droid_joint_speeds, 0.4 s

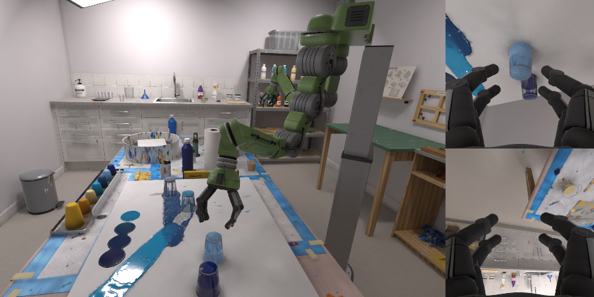R joints 34 5 57 70 130 134 40, 527 -502 332, 35 -24 -91, 56 83 0, 61, tips 18 -39 146, 18 39 147, -18 39 147, -18 -39 147. L joints 73 8 18 86 134 110 80, 191 703 150, -7 40 -91, -98 -18 0, 62, tips 18 39 146, 18 -39 147, -18 -39 147, -18 39 147. Torso joints 780. Base. Camera -120 1214 559, 48 -82 -31, -86 -52 3

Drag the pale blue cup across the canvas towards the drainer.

[0.00, 0.00, 0.00, 0.00, 0.00, 0.00, 0.00, 0.51, 0.000, 0.000, 0.000, 0.000, 0.000, 0.000, 0.000, 0.000, 0.000, 0.000, 0.000, 0.000, 0.01, 0.04, -0.05, -0.06, 0.06, -0.10, 0.05, 0.59, 0.000, -0.012, 0.000, 0.000, 0.012, 0.000, 0.000, 0.013, 0.000, 0.000, -0.013, 0.000, 0.000, 0.000, 0.000, 0.000]
